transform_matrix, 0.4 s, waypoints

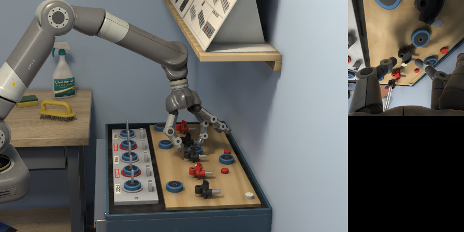R 673 -114 75, 7 -32 -95, 99 -8 10, 46, tips 0 -36 176, 30 124 157, 0 33 178, -30 124 157. Base. Camera -168 -1582 799, 44 83 -35, 89 -46 2
matrix: 0.101 0.993 0.068 0.673 0.946 -0.075 -0.316 -0.114 -0.309 0.096 -0.946 0.075; gripper: 0.046; thumb: 0.000 -0.036 0.176; index: 0.030 0.124 0.157; middle: 0.000 0.033 0.178; ring: -0.030 0.124 0.157
base: 0.000 0.000 0.000

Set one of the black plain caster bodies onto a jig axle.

matrix: 0.121 0.991 0.061 0.674 0.943 -0.095 -0.318 -0.114 -0.310 0.096 -0.946 0.051; thumb: 0.000 -0.035 0.176; middle: 0.000 0.034 0.178
